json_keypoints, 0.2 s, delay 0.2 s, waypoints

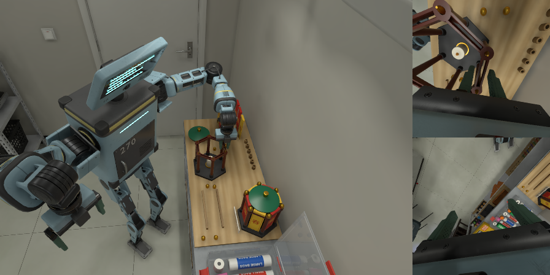R 379 -453 592, 0 0 -100, 0 100 0, 110. L 378 352 188, -1 0 -100, 76 65 0, 29. Base. Camera 801 -552 1273, -36 60 -72, 83 55 4
{"right": {"points": [378.9, -452.9, 712.3, 378.5, -517.9, 592.4, 378.6, -387.9, 592.3]}, "left": {"points": [379.0, 351.5, 308.4, 397.0, 367.8, 188.3, 359.3, 335.8, 188.5]}, "base": [0.0, 0.0, 0.000]}

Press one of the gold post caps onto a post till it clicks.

{"right": {"points": [378.8, -452.8, 712.8, 378.8, -517.8, 592.8, 378.8, -387.8, 592.9]}, "left": {"points": [378.3, 351.6, 319.4, 398.7, 369.3, 199.4, 357.5, 334.4, 199.4]}, "base": [-0.1, 0.1, 0.000]}
